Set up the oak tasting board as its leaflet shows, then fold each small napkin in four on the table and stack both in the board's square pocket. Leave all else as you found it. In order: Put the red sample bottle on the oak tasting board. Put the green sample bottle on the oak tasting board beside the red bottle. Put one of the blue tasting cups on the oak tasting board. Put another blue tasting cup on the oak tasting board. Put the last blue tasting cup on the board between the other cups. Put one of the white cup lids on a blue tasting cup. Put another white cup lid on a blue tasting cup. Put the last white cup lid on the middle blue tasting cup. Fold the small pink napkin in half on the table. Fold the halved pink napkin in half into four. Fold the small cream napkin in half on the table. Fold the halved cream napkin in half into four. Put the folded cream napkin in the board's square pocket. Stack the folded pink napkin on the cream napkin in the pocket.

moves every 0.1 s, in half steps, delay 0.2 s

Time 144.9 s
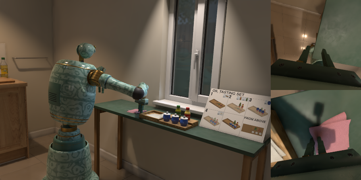C510 R514634735494600505425492566013e507579660 L418610820500600500574500432040e350568839

R493496505
hold
R497500501
R498498499500500500495
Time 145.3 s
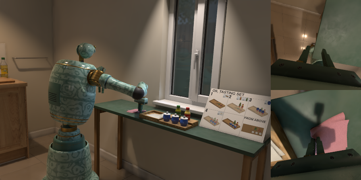C510 R513633736494600505425492566004e508578661 L418610820500600500574500432040e350568839

R500498500
hold
hold
hold
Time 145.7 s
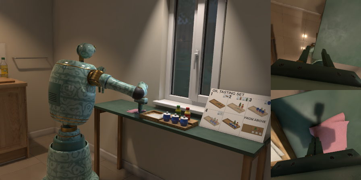C510 R513633736494600505425492566002e508579661 L418610820500600500574500432040e350568839

hold
hold
R498500499500500500512
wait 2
R500498500
R501496498500500500503
